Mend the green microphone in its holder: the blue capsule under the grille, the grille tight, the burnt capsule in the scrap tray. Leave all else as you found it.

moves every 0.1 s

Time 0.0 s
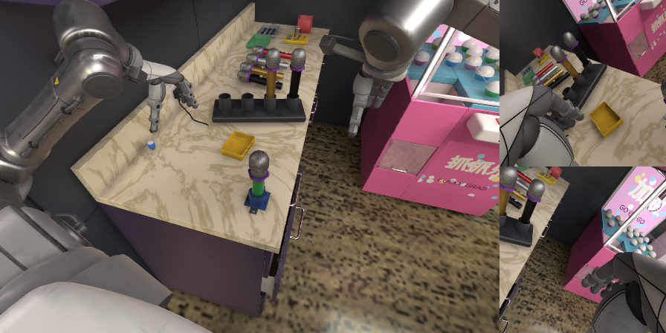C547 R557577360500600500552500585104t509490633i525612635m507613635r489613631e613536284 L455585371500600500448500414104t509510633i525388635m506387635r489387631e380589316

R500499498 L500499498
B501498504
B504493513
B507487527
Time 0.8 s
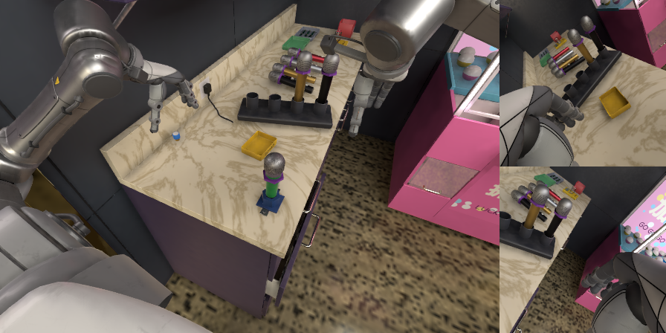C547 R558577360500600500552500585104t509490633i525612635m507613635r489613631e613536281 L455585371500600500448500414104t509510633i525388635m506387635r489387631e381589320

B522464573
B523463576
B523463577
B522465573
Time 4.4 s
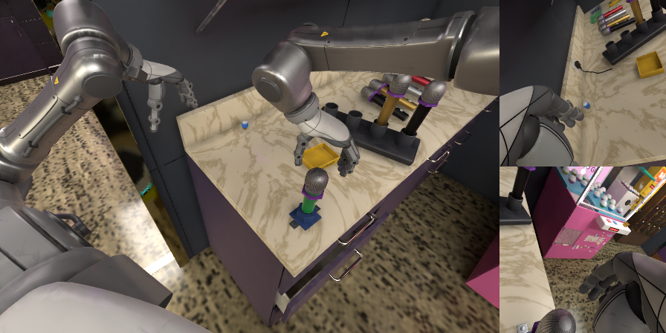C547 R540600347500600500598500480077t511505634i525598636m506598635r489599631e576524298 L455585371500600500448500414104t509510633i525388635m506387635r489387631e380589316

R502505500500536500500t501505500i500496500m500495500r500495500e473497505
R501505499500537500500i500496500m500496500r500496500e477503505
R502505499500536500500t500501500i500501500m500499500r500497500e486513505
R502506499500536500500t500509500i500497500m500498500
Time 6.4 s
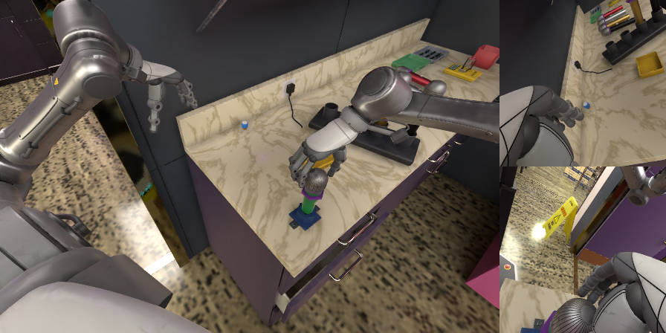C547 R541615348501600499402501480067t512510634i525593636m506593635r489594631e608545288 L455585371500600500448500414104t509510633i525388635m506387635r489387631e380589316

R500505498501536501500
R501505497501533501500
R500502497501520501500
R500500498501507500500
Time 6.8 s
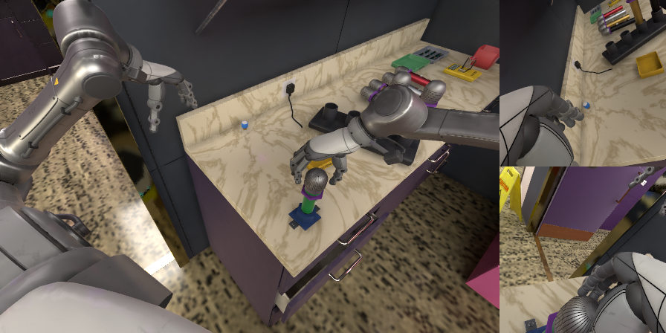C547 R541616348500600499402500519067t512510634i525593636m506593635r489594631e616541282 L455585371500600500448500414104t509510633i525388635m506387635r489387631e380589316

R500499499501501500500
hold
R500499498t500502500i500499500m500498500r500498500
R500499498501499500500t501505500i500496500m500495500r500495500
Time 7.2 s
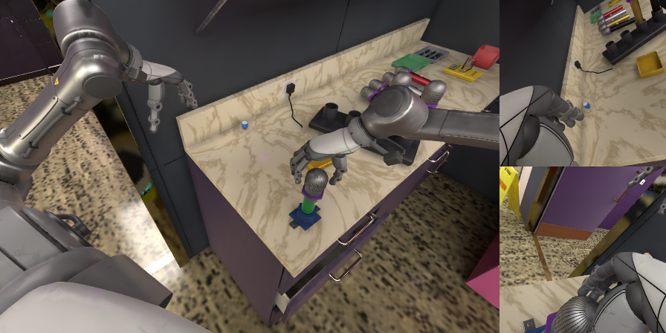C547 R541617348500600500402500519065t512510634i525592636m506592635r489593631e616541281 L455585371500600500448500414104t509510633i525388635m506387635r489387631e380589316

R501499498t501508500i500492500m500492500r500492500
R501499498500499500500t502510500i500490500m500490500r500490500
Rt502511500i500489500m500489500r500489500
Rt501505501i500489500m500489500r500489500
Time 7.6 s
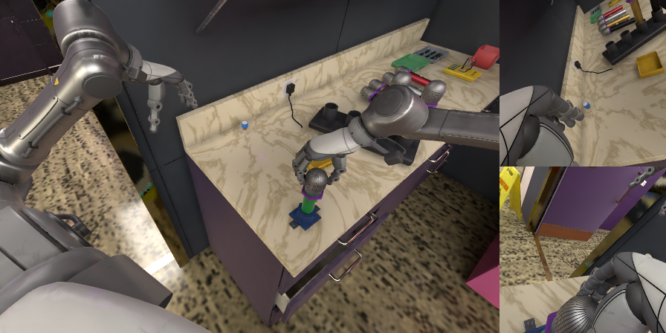C547 R541616348500600500402500518048t513518634i525582636m506582636r489580631e616541282 L455585371500600500448500414104t509510633i525388635m506387635r489387631e380589316

R500499498500499500500t500506499i500496499m500499499r500496500
Rt502524495i499490498m500497498
R501500499500499500500t504541487i498483495m500493497
R501499499501496500500t504541486i498477494m500489496
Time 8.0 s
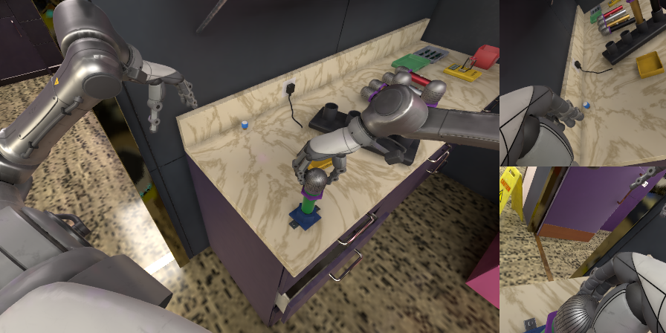C547 R541616348500600500401500516045t514522634i525583636m506583635r489578631e616541282 L455585371500600500448500414104t509510633i525388635m506387635r489387631e380589316

R500499498501490500500t504541486i498473493m500484496
R500499498500473500500t504539487i498472493r500497500
R500499499500455499500t504540486
R499499499500447499500t504540486
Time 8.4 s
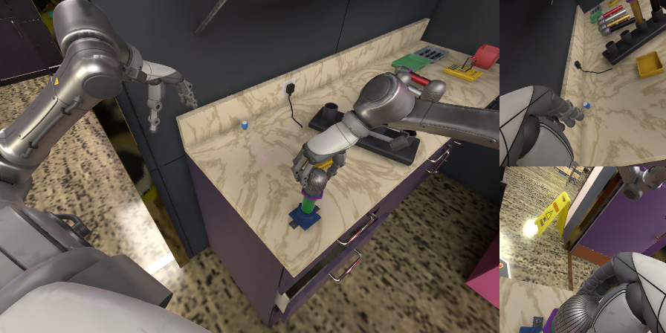C547 R541616348500600500405500470045t514521634i526582636m507582635r489575631e609546287 L455585371500600500448500414104t509510633i525388635m506387635r489387631e380589316

R499499498500446499500t504541486
R500499498500445499500t504541486
R500499498500445499500t504541486
R500500498500446499500t504541486
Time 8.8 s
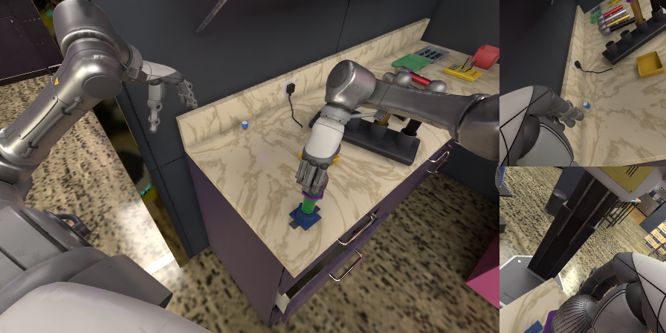C547 R541616348499600500455500411045t514521634i526582636m507582635r489575631e589549297 L455585371500600500448500414104t509510633i525388635m506387635r489387631e380589316

R500499497500446499500t504541486
R500499497500446498500t504541486
R501500498501446498500t504541485
R501499498501446499500t504541486
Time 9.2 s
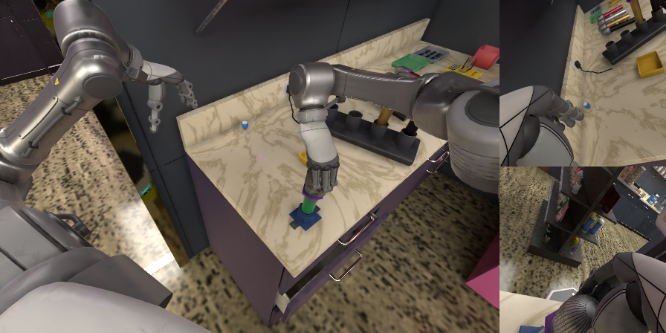C547 R541616348499600500532501405045t514521634i526582636m507582635r489575631e572544302 L455585371500600500448500414104t509510633i525388635m506387635r489387631e380589316

R501499498500446499500t504541486
R501500498500447499500t505541485e487471499
R501500498501447499500t505541485
R501499498501446500500t505541485
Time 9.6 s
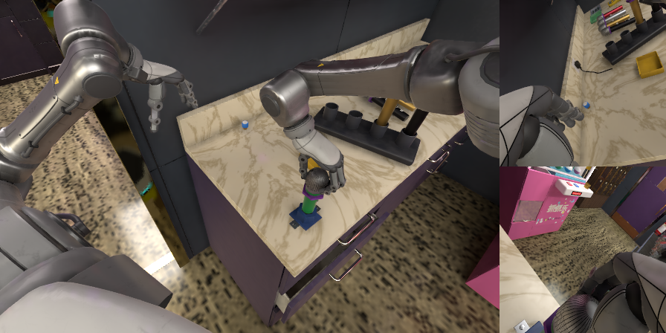C547 R542616348500600500590500457045t514521634i526582636m507582635r489575631e568531301 L455585371500600500448500414104t509510633i525388635m506387635r489387631e381588316

R501499499500447500500t505541486
R501500499500447500500t505541486
R501499499500447500500t505541486
R501500499500447500500t505541486
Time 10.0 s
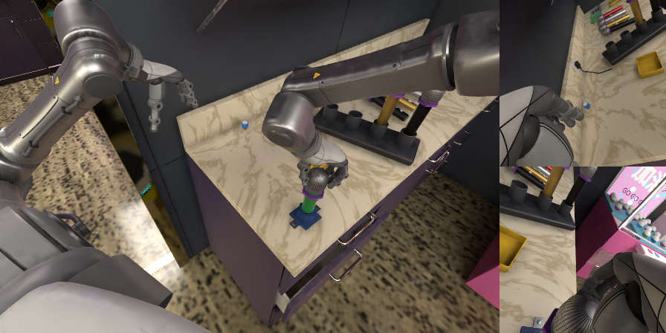C547 R542616348500600500594500535045t514521634i526582636m507582635r489575631e574519298 L455585371500600500448500414104t509510633i525388635m506387635r489387631e380588317

R501500499500447500500t505541486
R501500499500448501500t505541486
R501500499500448501500t505541486e534488484
R501500499500447501500t505541486
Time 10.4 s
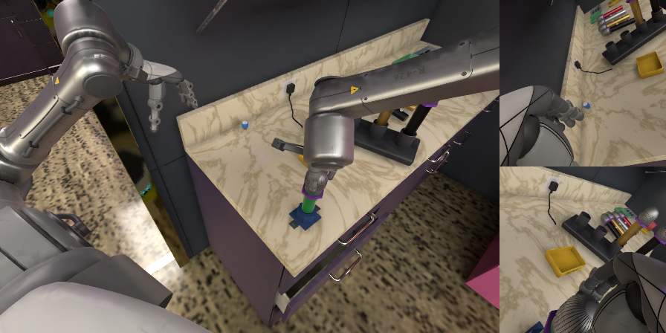C547 R541616348501600499541501591045t514521634i526582636m507582635r489575631e587511291 L455585371500600500448500414104t509510633i525388635m506387635r489387631e380589317

R500500498501450501500t505541486
R501500498501469501500t505541486
R501500499t505541486
Rt505541486
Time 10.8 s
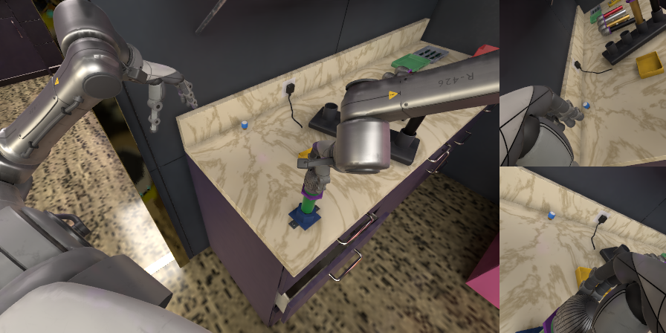C547 R541616348500600500504500600045t514521634i526582636m507582635r489575631e597510286 L455585371500600500448500414104t509510633i525388635m506387635r489387631e380589316

Rt505541486
Rt504536489i497477495m500487497
Rt501516497i499490498m500495499
Rt500499500i501500500m499500500
R500500499500501500500i500501500m500501500r500501500
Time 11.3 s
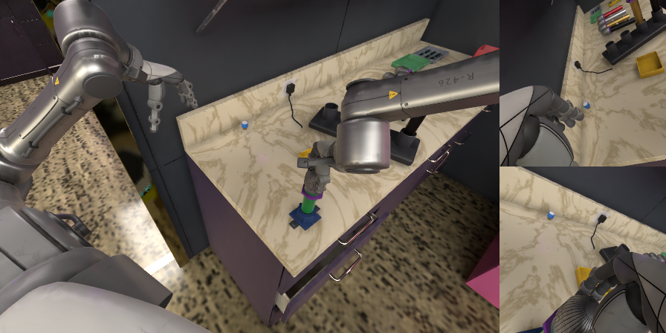C547 R541616348500600500505500600048t513519634i527583636m506582636r489575631e597510286 L455585371500600500448500414104t509510633i525388635m506387635r489387631e380589316

Rr500502500
R500499499500504500500t500501500i500501500m500501500
R501499499500509500500t500499500i500502500m500502500r500503500
R501499499500525500500t499495500i500506500m500506500r500507500e481501510
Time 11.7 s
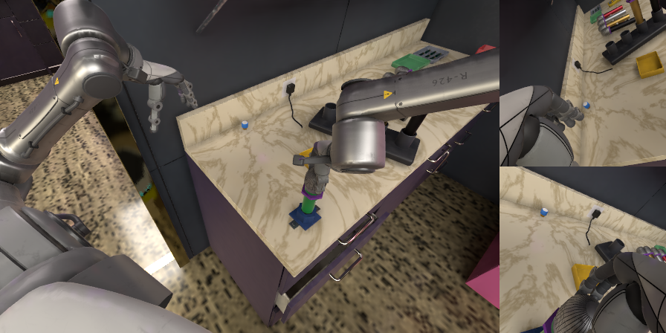C547 R542616348500600500516500599051t513517634i526585636m507584636r489578631e596510287 L455585371500600500448500414104t509510633i525388635m506387635r489387631e380589316

R500499498500542500500t499493500i499506500m500507500r500511500
R499499499500551500500t499496500i499503500m500504500
R499500499500554499500t500499500i499500500m500500499
R500500498500554499500t500501500i499498500m500498500
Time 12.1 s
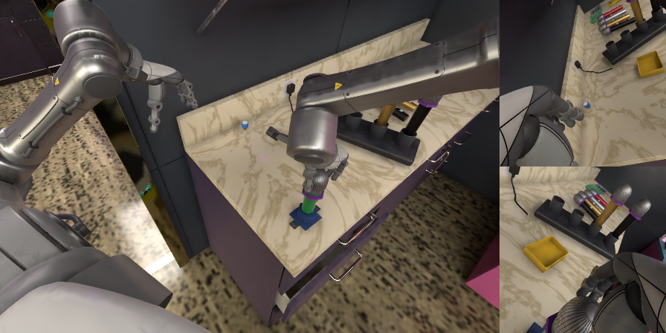C547 R542616348499600500578501562060t512512634i525589636m507589635r489588631e583514294 L455585371500600500448500414104t509510633i525388635m506387635r489387631e380589316

R501499498500554499500m500498500
R501499498500554499500t500501500e470524514
R500500498500554500500t500501500
R500500498500554500500
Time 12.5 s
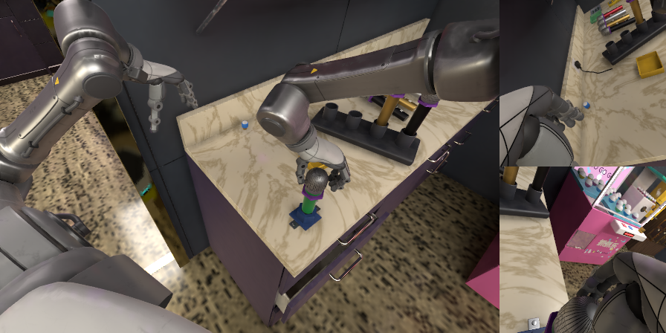C547 R542616348500600500599500487058t512513634i525588636m507588636r489588631e571523299 L455585371500600500448500414104t509510633i525388635m506387635r489387631e380589316

R500500498499554500500
R501499498499553500500
R501499498500553500500
R501500498501554500500
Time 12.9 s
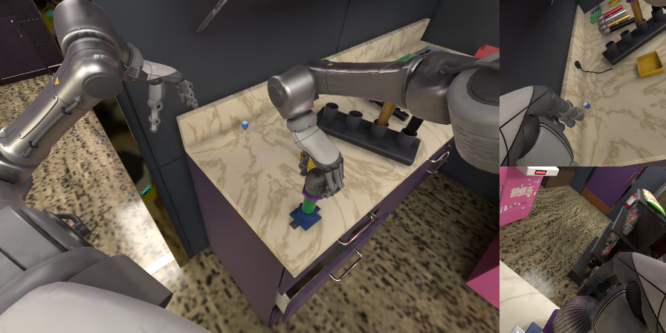C547 R541616348500600500560500420058t513514634i525588636m507588636r489588631e569536302 L455585371500600500448500414104t509510633i525388635m506387635r489387631e380589316

R500500498500553500500
R501500498500553501500
R502500498500553501500
R502500498500553500500
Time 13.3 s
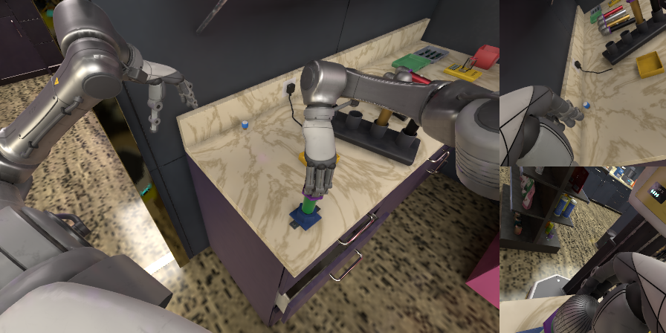C547 R541616348500600500485500401058t513514634i525588636m507588636r489588631e576547301 L455585371500600500448500414104t509510633i525388635m506387635r489387631e380589316

R501499498501553500500
R501499498501554501500e548503485
R501499498501554501500
R501499498501554501500
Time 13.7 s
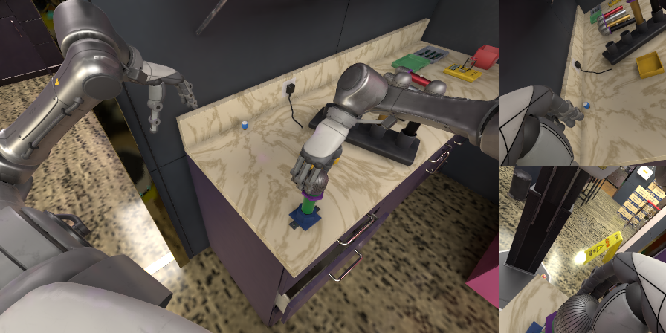C547 R541617348502600500419501441058t513514634i525588636m507588636r489588631e595548295 L455586371500600500448500414104t509510633i525388635m506387635r489387631e380589316

R501499498501553501500
R501498498501554501500
R500498498501553502500
R500498498502535502500
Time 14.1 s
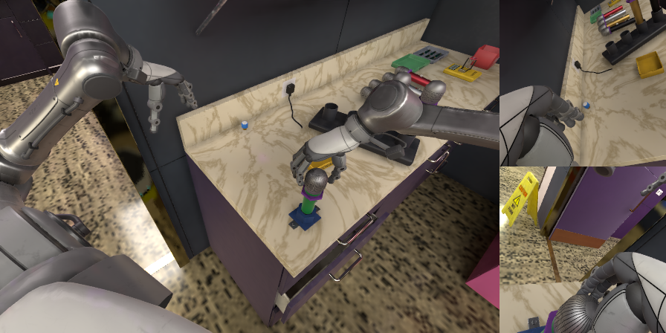C547 R541617348501600499401501513058t513514634i525588636m507588636r489588631e614544284 L455586371500600500448500414104t509510633i525388635m506387635r489387631e380589316

R500498498502514501500
hold
hold
hold
